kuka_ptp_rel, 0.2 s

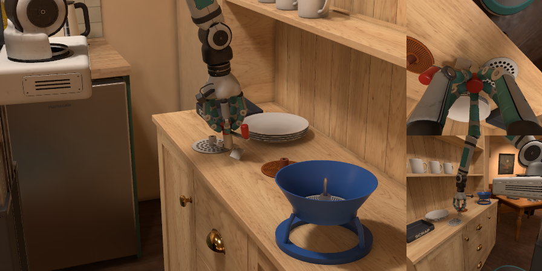R joints -16 39 119 6 15 -72, 513 141 88, 12 6 -99, 13 99 8, 25, tips 0 -21 146, 20 -6 146, 12 17 146, -12 16 146, -19 -6 146. Torso joints 860. Base. Camera 162 -1490 666, 16 93 -34, 98 -18 -3

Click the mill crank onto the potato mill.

PTP_REL {A1 1.25, A2 -2.88, A3 0.79, A4 -2.13, A5 2.39, A6 1.56}
GRIP(10.1)
SET_index({index_x -0.8, index_y -1.0, index_z 0.6})
